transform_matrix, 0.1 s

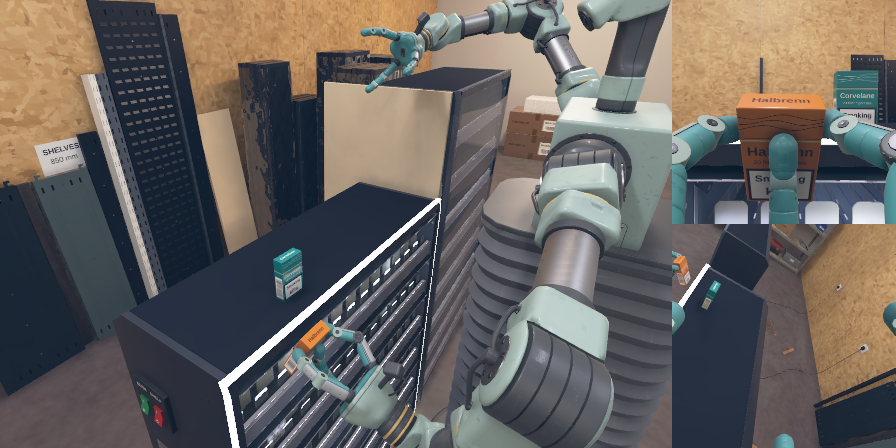R 525 -49 527, 23 93 -29, 97 -21 12, 142, tips 0 -82 147, 71 41 147, -71 41 147. L 345 512 151, 91 -3 40, -23 -86 46, 39, tips 0 35 148, 28 -24 148, 9 5 130. Camera 57 902 616, 48 -76 -45, -85 -53 0
right matrix: -0.049 0.971 0.232 0.525 0.313 -0.206 0.927 -0.049 0.949 0.118 -0.294 0.527; gripper: 0.142; thumb: 0.000 -0.082 0.147; index: 0.071 0.041 0.147; middle: -0.071 0.041 0.147
left matrix: -0.335 -0.228 0.914 0.345 0.514 -0.858 -0.026 0.512 0.790 0.461 0.405 0.151; gripper: 0.039; thumb: 0.000 0.035 0.148; index: 0.028 -0.024 0.148; middle: 0.009 0.005 0.130

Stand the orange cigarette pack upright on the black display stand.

right matrix: -0.049 0.971 0.232 0.525 0.312 -0.206 0.928 -0.050 0.949 0.118 -0.292 0.527
left matrix: -0.196 -0.147 0.969 0.342 0.509 -0.860 -0.028 0.531 0.838 0.488 0.244 0.198; gripper: 0.023; thumb: 0.000 0.023 0.145; index: 0.021 -0.013 0.146; middle: 0.008 0.005 0.130
